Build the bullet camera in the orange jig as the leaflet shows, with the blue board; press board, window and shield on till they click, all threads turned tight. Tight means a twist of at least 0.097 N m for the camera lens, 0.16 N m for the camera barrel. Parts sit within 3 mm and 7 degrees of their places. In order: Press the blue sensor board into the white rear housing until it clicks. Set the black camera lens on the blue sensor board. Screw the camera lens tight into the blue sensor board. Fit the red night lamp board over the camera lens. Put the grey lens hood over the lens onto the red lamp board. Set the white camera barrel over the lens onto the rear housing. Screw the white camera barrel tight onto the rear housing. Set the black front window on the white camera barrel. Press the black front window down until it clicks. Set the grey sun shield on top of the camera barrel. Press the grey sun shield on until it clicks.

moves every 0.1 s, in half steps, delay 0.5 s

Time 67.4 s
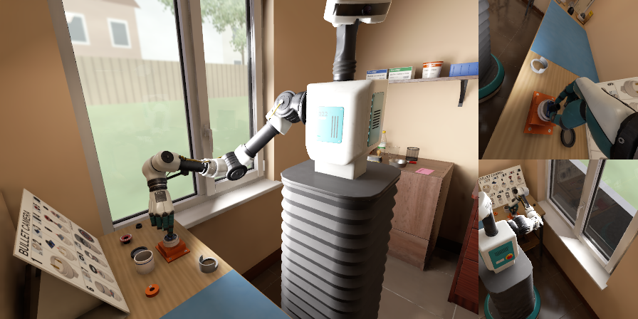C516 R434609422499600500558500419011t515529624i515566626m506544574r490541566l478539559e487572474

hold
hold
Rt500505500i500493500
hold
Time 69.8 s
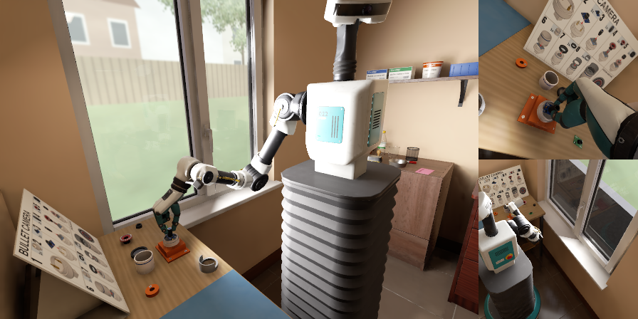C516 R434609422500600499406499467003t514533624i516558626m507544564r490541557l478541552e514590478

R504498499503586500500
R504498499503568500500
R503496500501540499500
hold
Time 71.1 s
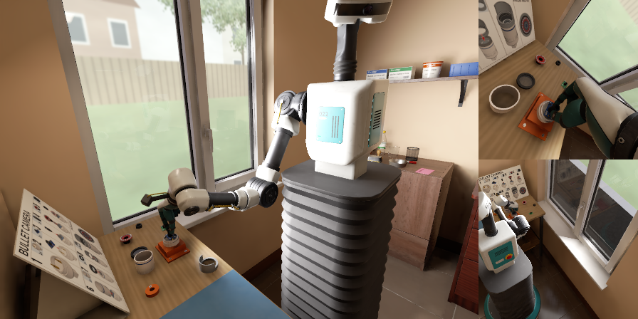C516 R434609422499600500432500573004t515533624i516559626m507545563r490543556l478542551e516587444

R503494500501392501500i500501500m500498506r500499504l501498504
R503496500500390500500m500500507l501498503
R501496499499390499500t500501500r500500502l501499503
R503496497497392500500m499501504r500500502
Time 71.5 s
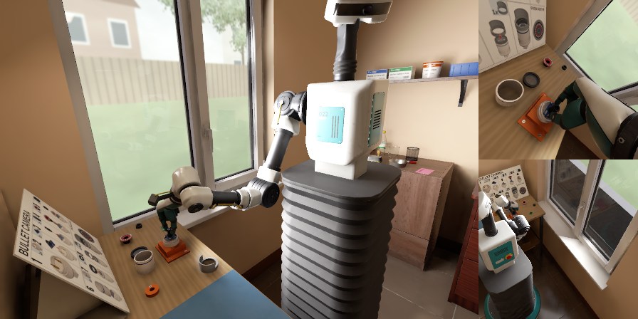C516 R433609422500600500412500548011t514528624i515564625m507545564r490542557l478541552e519591452

R504496496497394500500r500500502l500500502
R504496496499394499500r500500502
R503496497499394499500r500500502
R501496499499394499500
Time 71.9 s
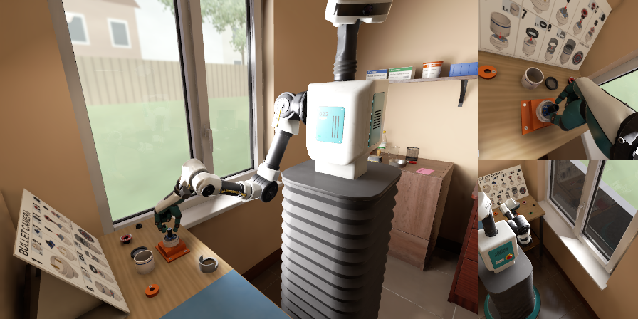C516 R433609422500600501404500473011t515528624i515566625m507543572r490540562l479539557e515591475

R500496500499394499500
R500494500499394499500
R501494499499394499500
R503496497499404499500
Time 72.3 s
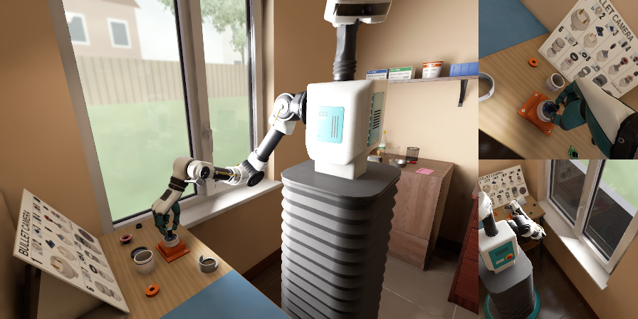C516 R434609422500600501449501414011t515528624i515566625m506543574r490540565l479539559e502580492

R504494496500422497500
R504494499501452499500
hold
hold
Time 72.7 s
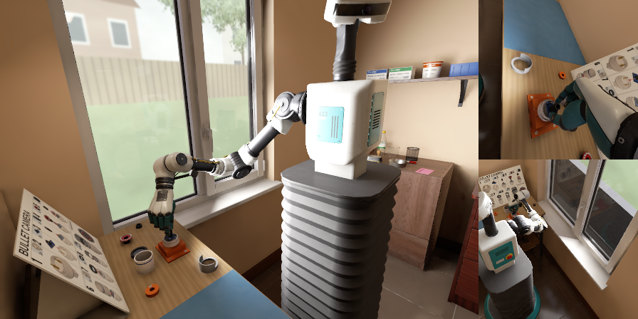C516 R434609422499600501523501403011t515528624i515566625m506543574r490540566l479539559e491574483

hold
hold
Rt500504500i500496500
hold
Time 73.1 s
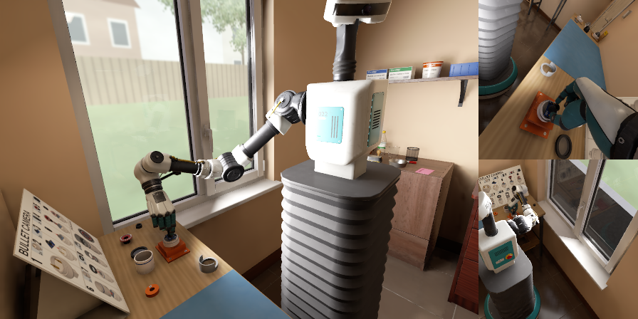C516 R434609421500600500565500424011t515528624i515566625m506543574r490540566l479539559e486571471

R504496499500502500500t500504500i500495500
R503496500500504500500t500504500i501495500
R503496500500508500500i501495500
R503498500500514500500t500501499i500498499
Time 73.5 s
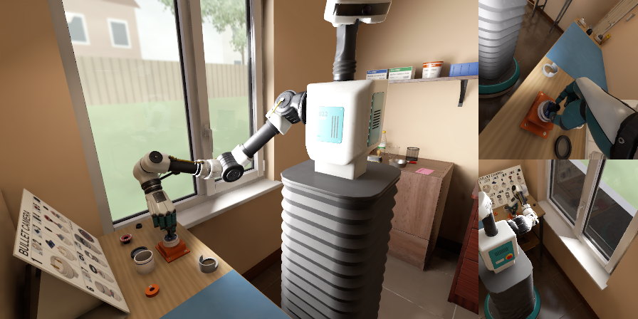C516 R434609422500600500565500424010t515529624i515565625m506543574r490540566l479539559e486571471

R503498500500530500500t501506498i501493497m500500498r500500499l500501499
R503498500500548500500t501512496i501488495m500500497r500500497l501500497
R501496501499572501500t502514496i502487496l501500497
R501496501499592501500m500500497r500500497l501501497
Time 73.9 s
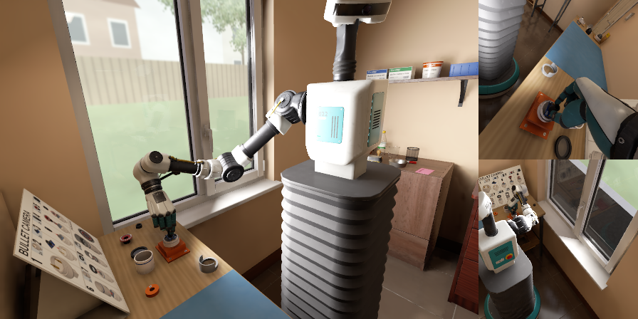C516 R434609421500600500562500422004t515533625i516561626m506543574r490540566l479539559e486571472

R503496500499602501500m500500497r500500497l501500498
R503498500499602501500t502512496i502487495m500500497l500500498
R503498500499604501500m500500497r500500497l500500498
R501498499500604500500
